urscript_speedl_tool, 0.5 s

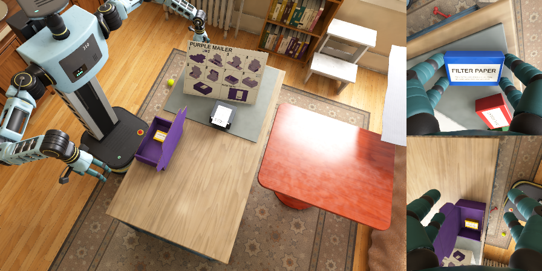R -355 970 300, 25 97 -9, -92 26 30, 86, tips 19 -51 131, 19 51 131, -19 51 131, -19 -51 131. L 46 1281 1202, 7 100 -6, 67 0 74, 72, tips 19 44 131, 19 -44 131, -19 -44 131, -19 44 131. Base. Camera 2094, 4 90 43, 100 -5 0

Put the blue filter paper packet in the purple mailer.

speedl(in_tool([0.001, 0.001, 0.000, 0.00, 0.00, 0.00]), a=5) # right
rq_move(59) # right
set_thumb([0.000, 0.000, 0.000]) # right
set_index([0.000, 0.000, 0.000]) # right
set_middle([0.000, 0.000, 0.000]) # right
set_ring([0.000, 0.000, 0.000]) # right
speedl(in_tool([-0.001, -0.001, 0.001, 0.00, 0.00, 0.00]), a=5) # left
rq_move(131) # left
set_thumb([0.000, -0.033, -0.004]) # left
set_index([0.000, 0.050, -0.008]) # left
set_middle([0.000, 0.049, -0.008]) # left
set_ring([0.000, -0.050, -0.008]) # left
set_base([0.000, 0.000, 0.000])
